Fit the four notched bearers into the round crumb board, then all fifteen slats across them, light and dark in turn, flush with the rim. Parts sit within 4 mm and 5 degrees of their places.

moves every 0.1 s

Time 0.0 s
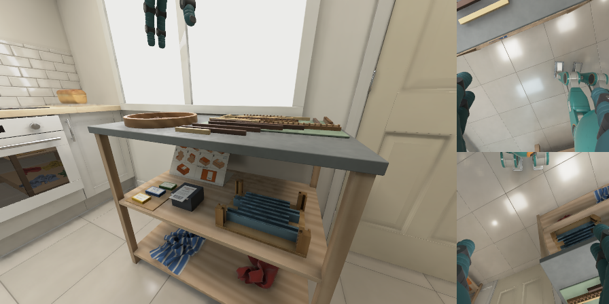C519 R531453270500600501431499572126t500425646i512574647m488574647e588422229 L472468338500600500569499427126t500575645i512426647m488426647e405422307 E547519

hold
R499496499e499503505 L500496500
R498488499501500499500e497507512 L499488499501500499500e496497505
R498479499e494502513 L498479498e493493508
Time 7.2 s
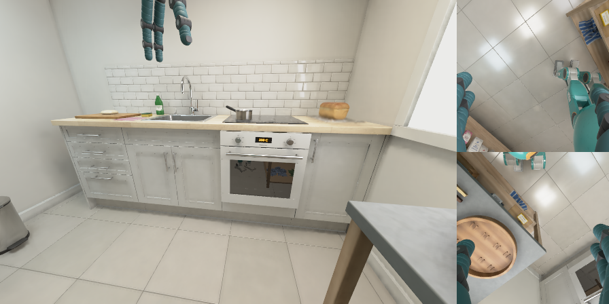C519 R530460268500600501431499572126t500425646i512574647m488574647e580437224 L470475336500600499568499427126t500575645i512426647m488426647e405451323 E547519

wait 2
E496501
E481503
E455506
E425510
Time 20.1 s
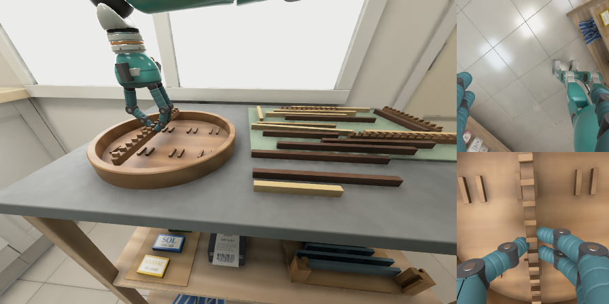C532 R454537338506600501599494491007t500487645i512511647m488511646e526470333 L394470191501600500569499572126t500575645i512426647m488426647e411446127 E454533

R499514500500500495500
R499511500
R499507500
R498503500500500501500
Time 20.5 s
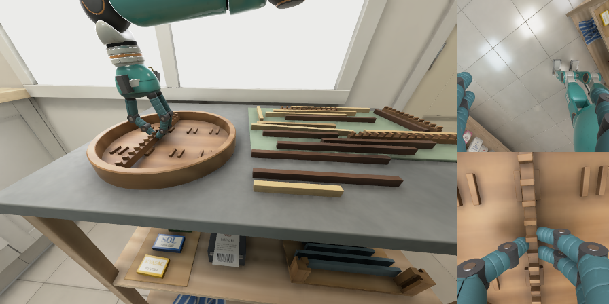C532 R454541338509600501599491491007t500487645i512511646m488511646e522473331 L394470191501600500569499572126t500575645i512426647m488426647e411446127 E454533

R500503500501500507500
R502502500501500512500
R503502500501500509500
R501502500
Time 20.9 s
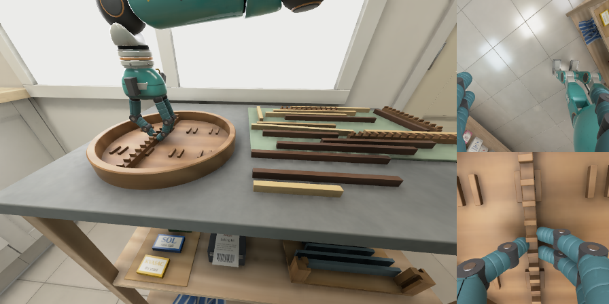C532 R454542338498600502600503491007t500487645i512511646m488512646e529473334 L394470191501600500569499572126t500575645i512426647m488426647e410446127 E454533

hold
hold
hold
hold
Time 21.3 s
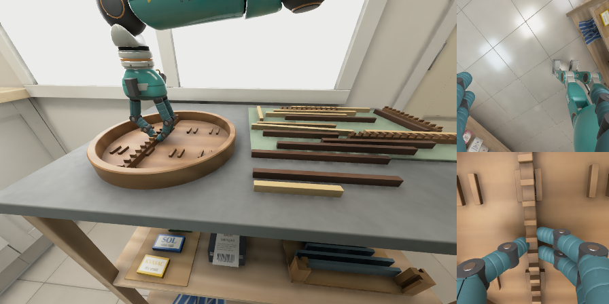C532 R454542338498600502600502491007t500487645i512511646m488512646e529474334 L394470191501600500569499572126t500575645i512426647m488426647e411446127 E454533

Rt500507498i500494498m500495499
R500499500t500501500i500499500m500499500
R500498500t500499500i500502500m500501500
R500495500t500498500i500503500m500503500
R500487500t500497499i500503499m500504499
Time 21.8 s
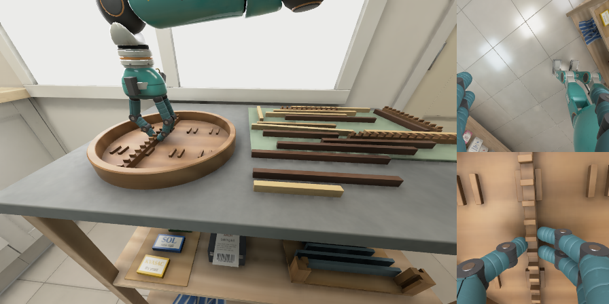C532 R454541338498600502600502491010t500486646i512513647m488513646e530473334 L394470191501600500569499572126t500575645i512426647m488426647e411446127 E454533

R503479500
R516469503i500503500m500502500
R530464506t500499500
R546473508499500500500t500499501m500501501
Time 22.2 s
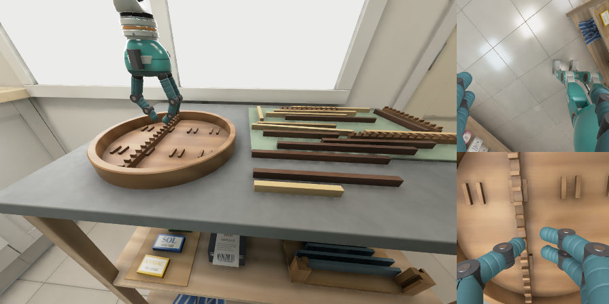C532 R461529340498600502600503491016t500483645i512516646m488516646e537466337 L394470191501600500569499572126t500575645i512426647m488426647e411446127 E454533

R555488510
R560497511
R560499511
R560500510
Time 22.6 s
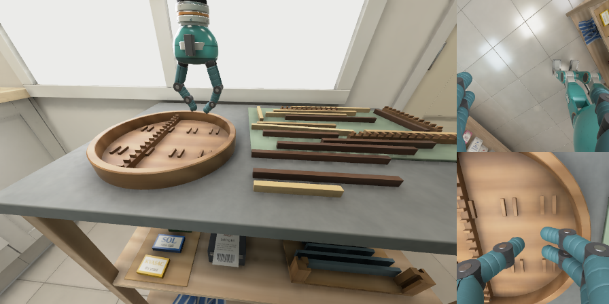C532 R485525344497600502600503491018t500482646i512517646m488517647e562462339 L394470191501600500569499572126t500575645i512426647m488426647e411446127 E454533

R560501510
R559500511
R559500511499501499500
R560500511
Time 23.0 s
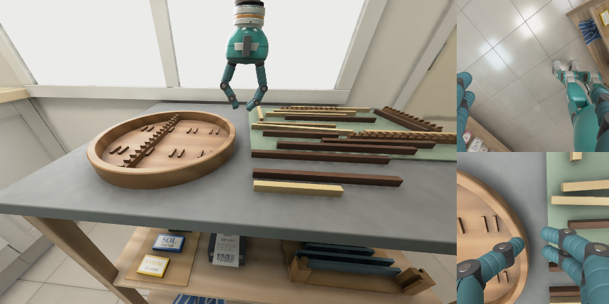C532 R512525349498600502600502490018t500482646i512517646m488517647e585456333 L394470191501600500569499572126t500575645i512426647m488426647e411446127 E454533

R560500510
R560500510
R560500511
R559500511
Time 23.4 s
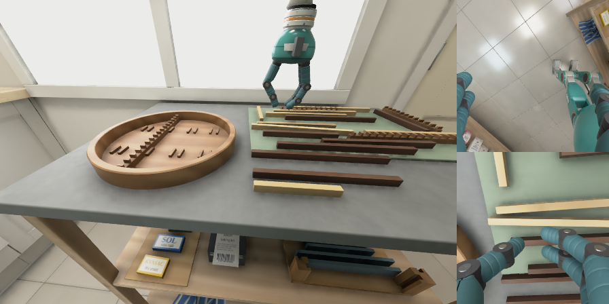C532 R538526354498600501600502490018t500482646i512517646m488517647e603446321 L394470191501600500569499572126t500575645i512426647m488426647e411446127 E454533

R559500511
R559500511
R560500511e517485474
R560500511
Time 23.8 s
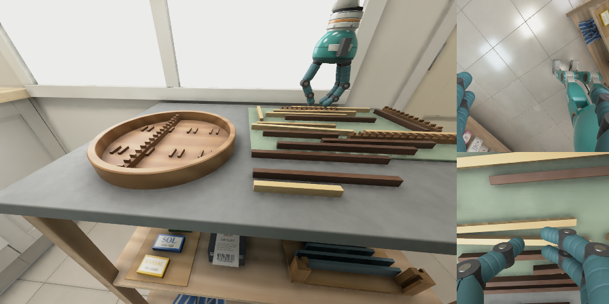C532 R564526360499600501600502490018t500482646i512517646m488517647e612437309 L394470191501600500569499572126t500575645i512426647m488426647e411446127 E454533

R559500511
R560500510500501499500
R560500510
R560500511
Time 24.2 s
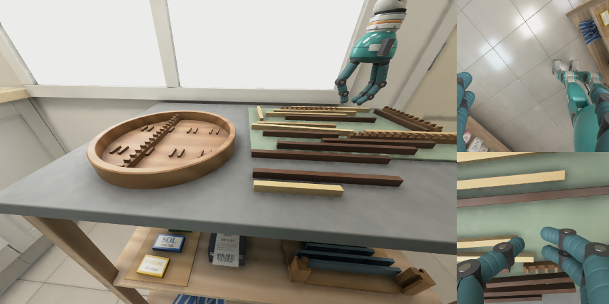C532 R590525364499600501599501489018t500482646i512517646m488517647e615433302 L394470191501600500569499572126t500575645i512426647m488426647e411446127 E454533

R560500511
R560500511
R559501511500500499500
R559503511
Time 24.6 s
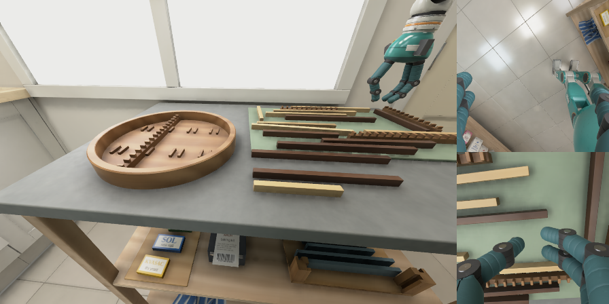C532 R613525369499600501599501489018t500482646i512517646m488517647e616434302 L394470191501600500569499572126t500575645i512426647m488426647e411446127 E454533

R560505511
R558509510
R554512509500500499500
R542510508
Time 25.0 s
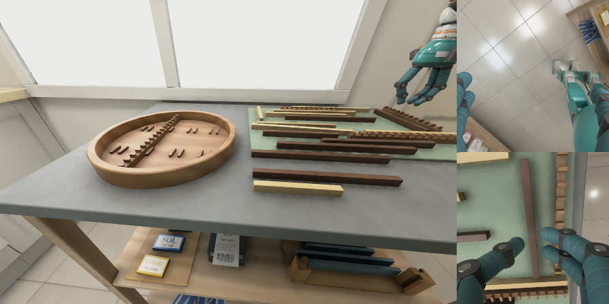C532 R641529374499600500599501489018t500482646i512517646m488517647e613442310 L394470191501600500569499572126t500575645i512426647m488426647e411446127 E454533

R528507506
R514504503
hold
hold
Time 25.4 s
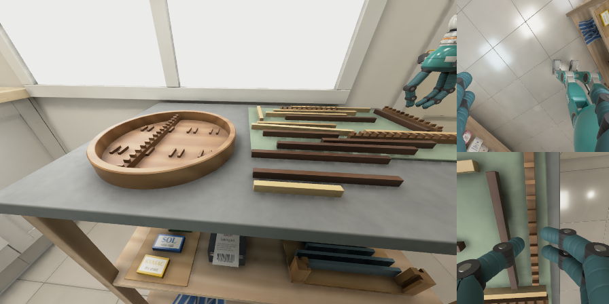C532 R648531375500600500599500489018t500482646i512517646m488517647e610448316 L394470191501600500569499572126t500575645i512426647m488426647e411446127 E454533

hold
R500509502
R500517502
R500521501
